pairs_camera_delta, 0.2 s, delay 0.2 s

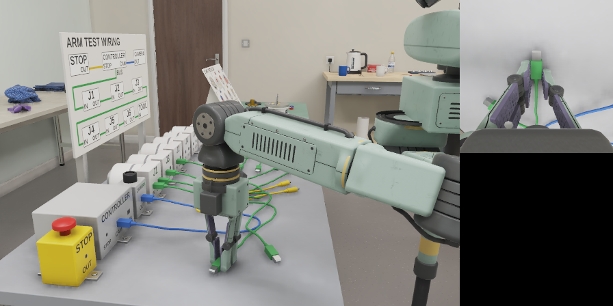R -15 186 713, 0 96 28, -89 -12 43, 15. Base. Camera 398, 0 -96 -28

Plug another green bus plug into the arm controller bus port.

position x=-3 y=-16 z=-2 rotation rx=+0.0 ry=+1.0 rz=+0.3 grip=-15 | base forward=+0 left=+0 turn_left=+0.0
